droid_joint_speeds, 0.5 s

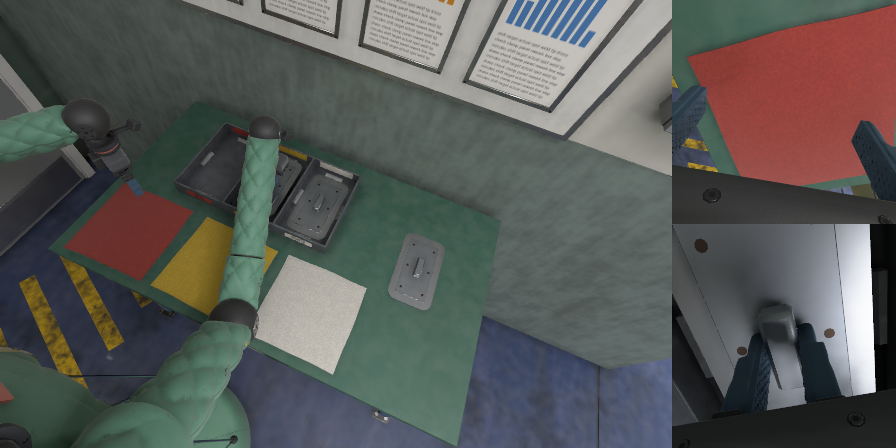R joints 32 -8 -17 79 2 -111 19, 839 12 843, 0 0 -100, 2 -100 0, 22. L joints 29 55 -40 124 61 -102 27, 598 311 942, 0 0 -100, -41 -91 0, 110. Torso joints 795. Base. Camera 267 -377 1735, 50 13 -86, 40 -91 10

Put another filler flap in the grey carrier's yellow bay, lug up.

[-0.01, 0.00, 0.00, -0.06, 0.00, 0.07, 0.00, 1.00, 0.00, 0.00, 0.00, 0.00, 0.00, 0.00, 0.00, 0.00, 0.000, 0.000, 0.000, 0.000]
